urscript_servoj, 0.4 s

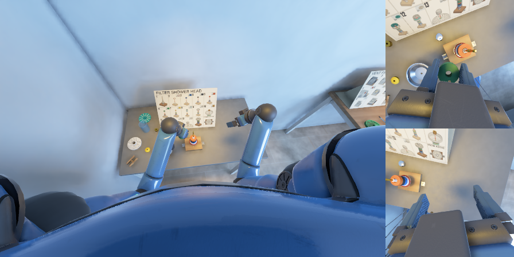R joints 22 1 129 18 -109 -33, 458 -299 275, 41 15 -90, 34 -94 0, 94. L joints -28 2 118 2 -98 -5, 449 9 215, 30 -20 -93, -56 -83 0, 43. Torso joints 797. Base. Camera 95 -8 905, 48 -6 -88, -12 -99 0
servoj([0.3878, 0.0137, 2.2595, 0.3164, -1.9094, -0.5760]) # right
rq_move(0) # right
servoj([-0.4922, 0.0317, 2.0529, 0.0343, -1.7189, -0.0880]) # left
rq_move(139) # left
set_torso([0.797])
set_base([0.000, 0.000, 0.0000])

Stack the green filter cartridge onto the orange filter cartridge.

servoj([0.3863, 0.0124, 2.2623, 0.3161, -1.9102, -0.5746]) # right
servoj([-0.6007, 0.1788, 1.9156, 0.0388, -1.7301, -0.0975]) # left
rq_move(163) # left
set_base([0.000, 0.000, 0.0001])
